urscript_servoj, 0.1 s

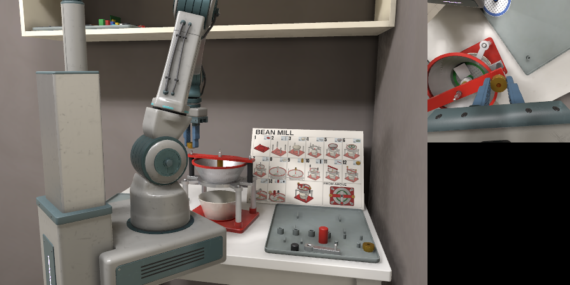R joints 8 15 61 119 -16 55 -128, 335 281 254, 0 0 -100, -17 99 0, 29. Torso joints 488. Base. Camera -402 -861 495, 58 80 -17, 81 -59 0
servoj([0.1452, 0.2657, 1.0699, 2.0776, -0.2845, 0.9528, -2.2355])
rq_move(188)
set_torso([0.488])
set_base([0.000, 0.000, 0.0000])

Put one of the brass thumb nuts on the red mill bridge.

servoj([0.1382, 0.2727, 1.0645, 2.0813, -0.2925, 0.9457, -2.2275])
rq_move(254)
set_base([0.000, 0.000, 0.0003])
